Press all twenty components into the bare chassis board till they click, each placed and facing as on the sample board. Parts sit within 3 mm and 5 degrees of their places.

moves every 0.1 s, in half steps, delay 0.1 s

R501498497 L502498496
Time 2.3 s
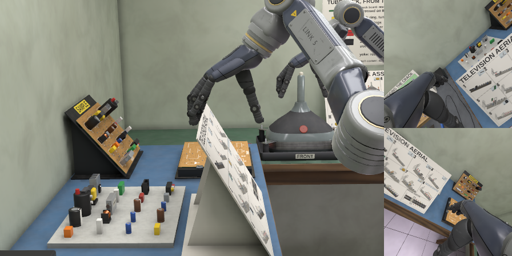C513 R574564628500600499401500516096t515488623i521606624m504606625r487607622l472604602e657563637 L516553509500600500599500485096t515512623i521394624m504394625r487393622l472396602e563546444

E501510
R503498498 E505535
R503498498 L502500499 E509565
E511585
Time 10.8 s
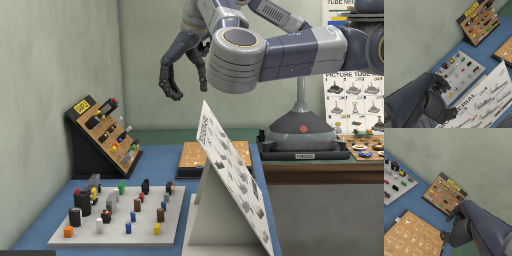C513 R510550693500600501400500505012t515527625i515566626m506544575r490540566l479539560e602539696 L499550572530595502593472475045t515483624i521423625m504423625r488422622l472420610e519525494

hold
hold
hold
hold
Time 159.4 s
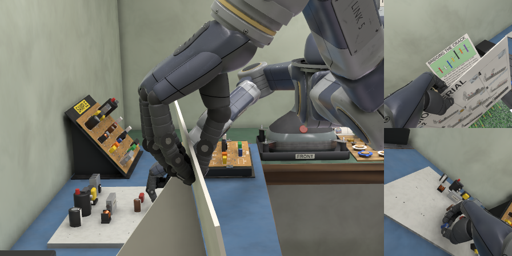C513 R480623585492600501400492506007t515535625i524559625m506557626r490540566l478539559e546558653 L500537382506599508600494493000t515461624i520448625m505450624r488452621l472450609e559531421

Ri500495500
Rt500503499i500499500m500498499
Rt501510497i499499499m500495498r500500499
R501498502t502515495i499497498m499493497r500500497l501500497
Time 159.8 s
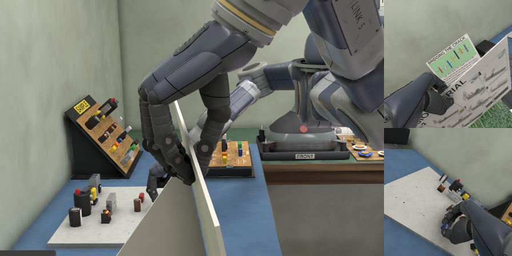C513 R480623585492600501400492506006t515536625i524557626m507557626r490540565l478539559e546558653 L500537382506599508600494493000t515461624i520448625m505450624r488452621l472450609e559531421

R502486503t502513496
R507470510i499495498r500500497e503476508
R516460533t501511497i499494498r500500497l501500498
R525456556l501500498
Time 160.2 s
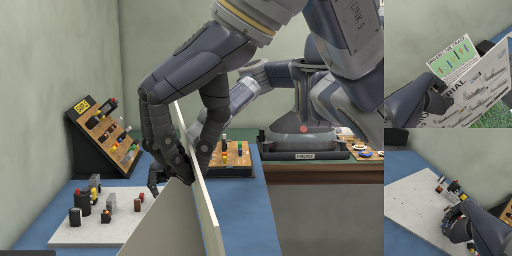C513 R481617589492600501401492506003t516538624i524558625m506555625r490540562l479539556e549554656 L500537382506599508600494493000t515461624i520448625m505450624r488452621l472450609e559531421

R536456582i498493498r500500497l500500498e575456550
R545458601t500511496l500500498e600452554
R549464610t500512496i498492497r500501497l500500498e616450550
R548468613m500494498l500501498e624448537
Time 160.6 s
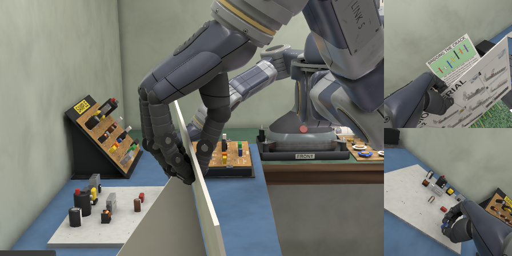C513 R490608609492600501401491506003t516538624i524558626m506555625r491540559l479539553e570544668 L501537382506599508600495493000t515461624i520448625m505450624r488452621l472450609e559531421

R548472613e624448522
R548474613t500513495r499501499l500501499e622444509
R551480616499500498500r499501499l500501499e611438495
R551484616
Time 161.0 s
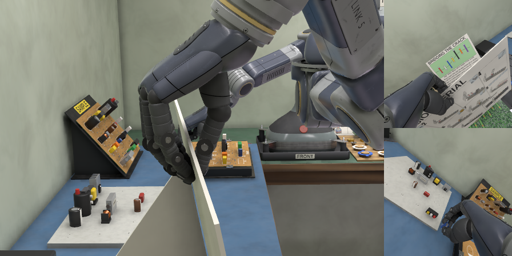C513 R500603634492600500400492506003t516538624i524557625m506555625r490542557l479541552e597532670 L501537382506599508600494493000t515461624i520448625m505450624r488452621l472450609e558531421

R549486617
R549490617t500514495i498492497m500494497r500502499l500501499
R549496617
R551502616i498491497
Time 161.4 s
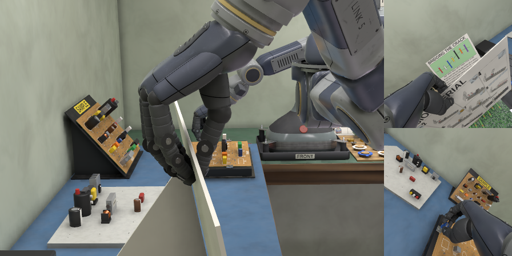C513 R511601660492600500401492506003t515538624i523557625m506555625r490543556l478542551e615528666 L500537382506599508600494493000t515461624i520448625m505450624r488452621l472450609e558531421

R549510610500498500500e554560489
R546518602e537556491
R538526588e523552494
R531534571e508550497
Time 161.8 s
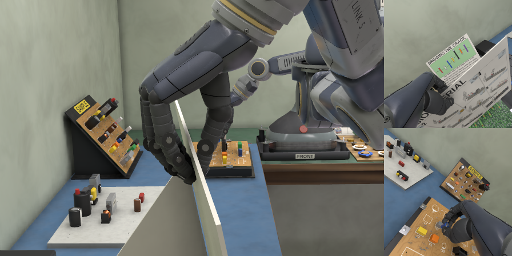C513 R520604682492600500401492506003t515538624i523557625m506555625r490543556l478542551e624541663 L501537382506599508600494493000t515461624i520448625m505450624r488452621l472450609e558531421

R521542551e502542499
R515544531e497536500
R508536514e497524500
R503524505
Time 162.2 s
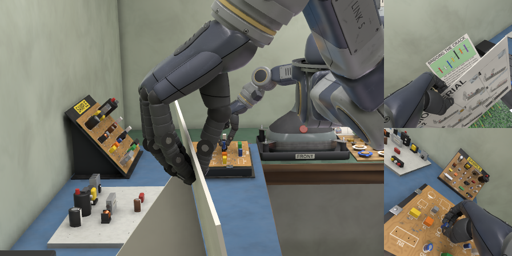C513 R524613690492600500400492506003t515538624i523557625m506555625r490543556l478542551e624549663 L501537382506599508600494493000t515461624i520448625m505450624r488452621l472450609e558531421

R503512500
hold
hold
R505502504500496503500
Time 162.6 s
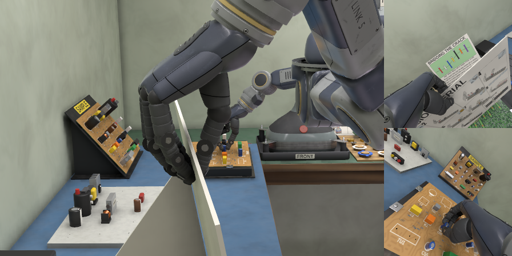C513 R524615690492600500400492506003t515538624i523557625m506555625r490543556l478542551e624550663 L501537382506599508600494493000t515461624i520448625m505450624r488452621l472450609e558531421

R506504505499492506500
R505504504499494506500
R503504500
R501506502
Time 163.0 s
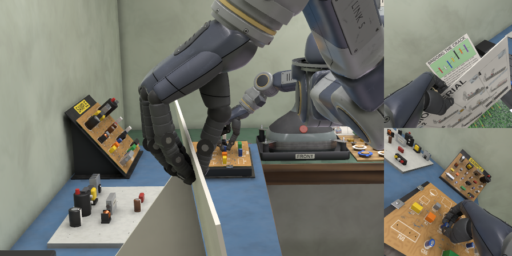C513 R524616690489599500401489502003t515538624i523557625m506555625r490543556l478542551e625554662 L501537382506599508600494493000t515461624i520448625m505450624r488452621l472450609e558531421

R500506500
R502506499t499514495i498491496m500495497
R503506500
hold
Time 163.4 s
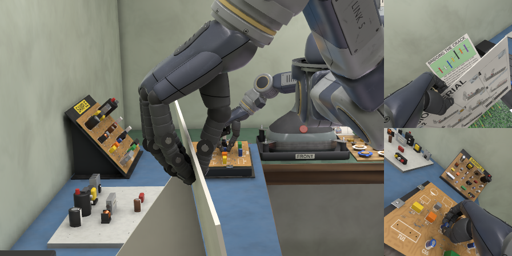C513 R524617690489599500401489502003t515538624i523557625m506555625r490543556l478542551e625555662 L501537382506599508600494493000t515461624i520448625m505450624r488452621l472450609e558531421

hold
R501510502
R501516502
R503520500
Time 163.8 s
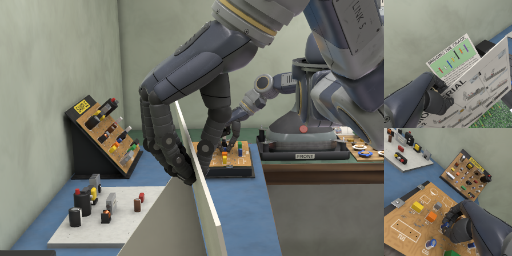C513 R524617690489599500401489502002t515538624i523557625m506555625r490543556l478542551e625555662 L501537382506599508600495493000t515461624i520448625m505450624r488452621l472450609e558531421

R503524500
R502526503
R502526503t502515495i499493498m500493498
hold
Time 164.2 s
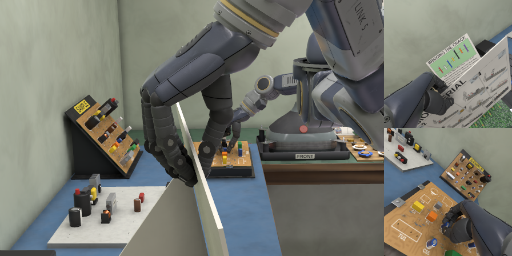C513 R524618690488599500401488502002t515538624i523557625m506555624r490543556l478542551e625556662 L501538381506599509600495493000t515461624i520448625m505450624r488452621l472450609e559531421

R501526502
hold
hold
R500514500
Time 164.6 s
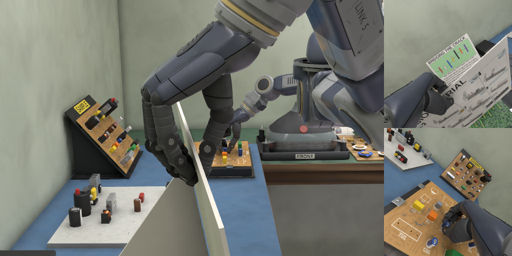C513 R524618690488599500401488502001t515539624i524558625m506553624r490543556l478542551e625556662 L501537382506599509600495493000t515461624i520448625m505450624r488452621l472450609e559531421

R500506500e500488503
R498500501e498486504
R500496500e497496502 Li498523487m500510494r500502499
R500494500e500498500
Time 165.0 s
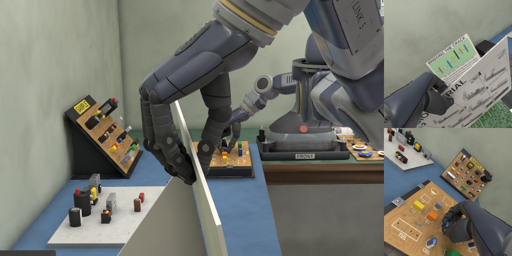C513 R524618690489599500401489502001t516539624i524558626m506553625r490543556l478542551e625554662 L501537382506599508600494493000t516461624i521448625m506450624r488452621l472450609e558531421

R500494500
Lt502466481i497522488m497513492r501503499
R500494500
hold
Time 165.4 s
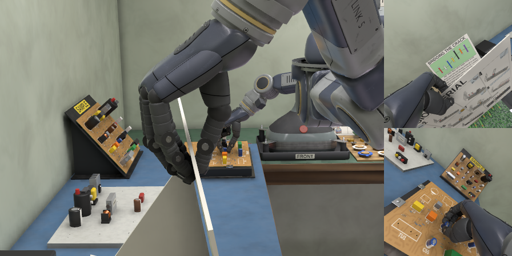C513 R524618690489599500401489502002t516539624i524558626m506553625r490543556l478542551e625554662 L501537382506599508600494493000t516461624i522448625m506450624r488452622l472450609e558531421

Lm499511493
Rt501511496i498494498m500496497
R500496500t500504499i499498499m500499499 Lm500509495
R501498502t500499500i500501500m500501500 Lm502506497
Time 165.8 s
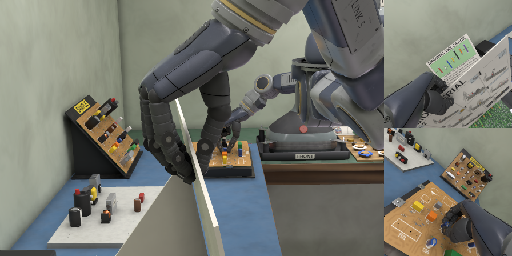C513 R524618690489599500401489502002t516538624i524558626m506554625r490543556l478542551e625554662 L501537382506599508600494493000t516461624i522448625m503450624r488452622l472450609e558531421

Rt500498500i500502500m500502500
R500500500t500497500i500503500m500504500 Lm501508495
Rt500497500i500504500m500505500
Rt499493500i500505500m500510501r500498504l500498504
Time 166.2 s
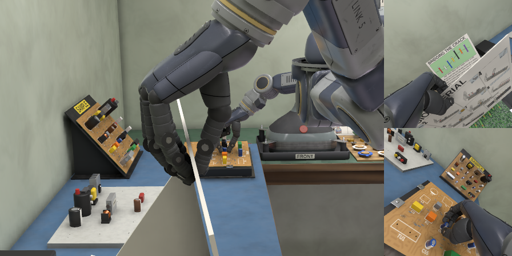C513 R524617690489599500401489502010t516534624i524562626m506557625r490543556l478542551e625554662 L501537382506599508600494493000t516460623i522448625m503450624r488452622l472450609e558531421

Ri500503500m500507500r500499503l500499503
Rt500496500r500498506l501498506 Lm502507496r501504498
Rt500499500m501501500r500499503l501500503
Rl500500503
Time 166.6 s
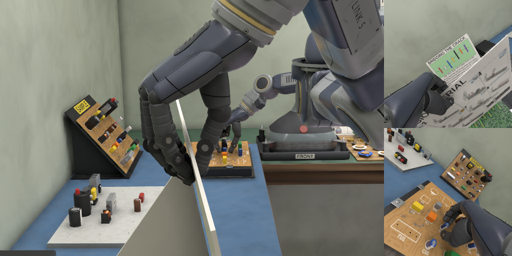C513 R524618690489599500401489502020t515529624i524565626m506564625r490541562l478540556e625555662 L501537382506599508600494493000t516460623i522448625m504450624r488452622l472450609e558531421

Rr500500502l500500502 Lm501509495r500504498
R503502500
Rr500500502 Lm500510494
Rr500500502l500500501
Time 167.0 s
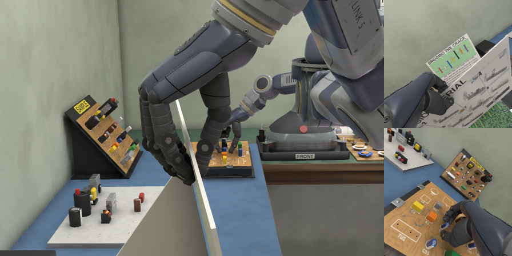C513 R524618690489599500401489502021t515529625i524565626m507565625r490541563l478540558e625555662 L501537382506599508600494493000t516460623i522448625m506450624r487452622l472450609e558531421

Rr500500502
hold
R502490499r500499501l501499501
R499476496
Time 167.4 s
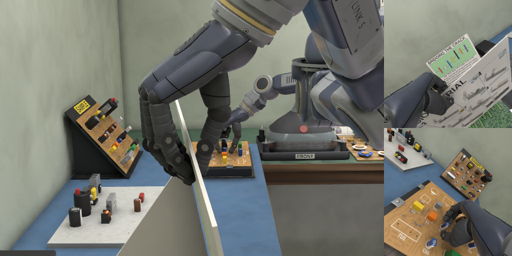C513 R524617690489599500401489502020t515529625i524565626m507565625r490541565l478540559e625554662 L501537382506599508600494493000t516460623i522448625m504450624r487452622l472450609e558531421

R491462484
R478450466e496452508
R462448443499500498500t500498500i499501500m500502500 Lt502466482i497523487m501509495
R445458419
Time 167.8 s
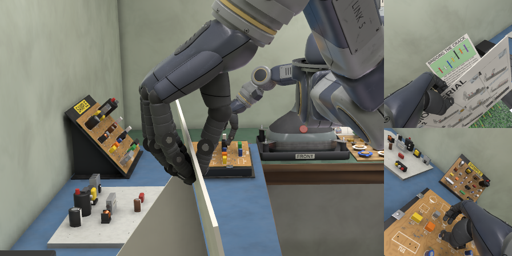C513 R519607683490599500401490502021t515529625i524565626m507565625r490540566l479539560e623545664 L501537382506599508600495493000t516460623i522448625m505450624r487452622l472450609e558531421

R433470403500502497500i500501500e448430520
R431482397e428424519 Lm499511494
R429490396e410428515 Lm498512493
R429498396499502498500e397442510
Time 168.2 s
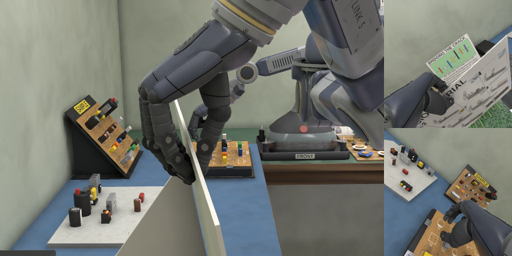C513 R503603661491600500400491502024t515527625i524566626m507567626r490540566l479539560e608529668 L501537382506599508600494493000t516461624i521448625m507450624r487452622l472450609e558531421

R430502395e399486510 Lm498513492
R430506395e401528509
R430510398500504500500e397536504 Lm499511493
R430516398e384536492 Lm501507496
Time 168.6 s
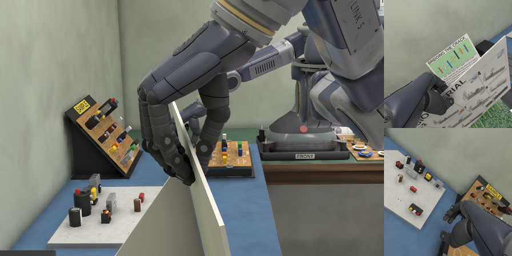C513 R487604637493600500400493504024t515527625i524566626m507567626r490540566l479539560e585531670 L500537382506599508600494493000t515461624i521448625m503451623r487453621l472450609e558531421

R431520399500502500500e384536482 Lm502505498
R434524404499502498500e389534471
R441526414e397534463 Lm501508495
R450526425e413532461
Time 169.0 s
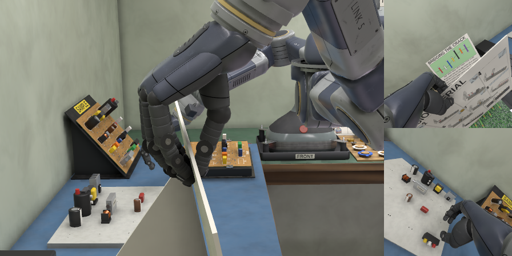C513 R472610616495600500400495505024t515527625i524566626m507567626r490540566l479539560e560538664 L500537382506599508600494493000t515461624i521448625m505450624r487452622l472450609e559531421

R460526440500500500500e433530464 Lm500510494
R472528454e445526468
R481526467
R488522484 Lm502505497
